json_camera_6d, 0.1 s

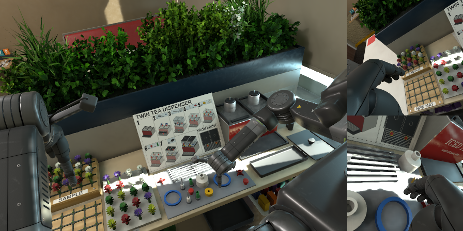R 217 269 1035, 13 81 57, 36 -57 74, 85, tips 15 -4 124, 21 97 126, 4 97 125, -12 98 122, -27 96 106. L -241 111 527, 13 82 56, 51 43 -74, 96, tips 15 12 123, 21 -106 124, 4 -106 125, -13 -107 122, -28 -104 102. Base. Camera 1670, -13 -82 -56
{"right": {"position": [0.217, 0.269, 1.035], "rotation": [-0.926, -0.109, 0.362, 0.356, -0.575, 0.737], "gripper": 0.085, "thumb": [0.015, -0.004, 0.124], "index": [0.021, 0.097, 0.126], "middle": [0.004, 0.097, 0.125], "ring": [-0.012, 0.098, 0.122], "little": [-0.027, 0.096, 0.106]}, "left": {"position": [-0.241, 0.111, 0.527], "rotation": [0.852, -0.383, 0.358, 0.508, 0.435, -0.744], "gripper": 0.096, "thumb": [0.015, 0.012, 0.123], "index": [0.021, -0.106, 0.124], "middle": [0.004, -0.106, 0.125], "ring": [-0.013, -0.107, 0.122], "little": [-0.028, -0.104, 0.102]}, "base": [0.000, 0.000, 0.000]}

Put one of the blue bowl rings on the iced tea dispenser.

{"right": {"position": [0.218, 0.274, 1.038], "rotation": [-0.926, -0.110, 0.362, 0.356, -0.575, 0.736], "gripper": 0.086, "thumb": [0.015, -0.004, 0.124], "index": [0.021, 0.097, 0.126], "middle": [0.004, 0.096, 0.125], "ring": [-0.012, 0.098, 0.122], "little": [-0.028, 0.098, 0.106]}, "left": {"position": [-0.241, 0.111, 0.527], "rotation": [0.852, -0.381, 0.359, 0.508, 0.435, -0.744], "gripper": 0.096, "thumb": [0.015, 0.012, 0.123], "index": [0.021, -0.106, 0.124], "middle": [0.004, -0.106, 0.125], "ring": [-0.013, -0.107, 0.122], "little": [-0.028, -0.104, 0.102]}, "base": [0.000, 0.000, 0.000]}
